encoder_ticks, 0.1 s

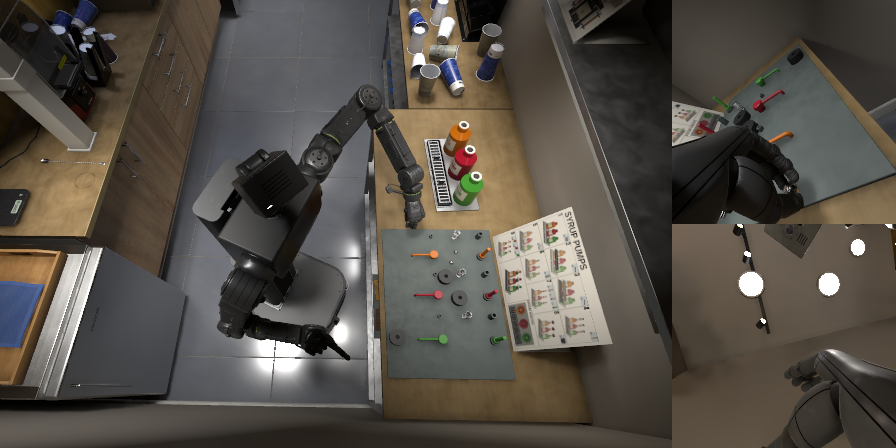R joints -20 14 -2 138 28 50 -29, 353 -244 372, 80 -18 57, -57 3 82, 81, tips 13 -10 103, 18 89 104, 3 90 105, -11 90 102, -24 88 86. L joints 72 88 -99 120 92 -33 -25, 394 305 69, -1 0 -100, -65 76 0, 9, tips 13 -27 104, 20 -48 105, 6 -49 105, -8 -35 48, -18 -34 43. Torso joints 771. Base. Camera 396 -308 1275, -19 37 -91, 91 42 -1
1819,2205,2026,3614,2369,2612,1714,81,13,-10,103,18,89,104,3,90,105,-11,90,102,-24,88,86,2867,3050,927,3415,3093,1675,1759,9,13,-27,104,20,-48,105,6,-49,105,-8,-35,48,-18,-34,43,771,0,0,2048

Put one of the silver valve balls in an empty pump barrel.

1819,2205,2025,3614,2369,2612,1714,81,13,-10,103,18,89,104,3,90,105,-11,90,102,-24,88,86,2880,3109,953,3403,3092,1663,1828,0,14,-35,102,19,-45,104,5,-44,103,-8,-35,47,-18,-35,43,771,0,0,2048
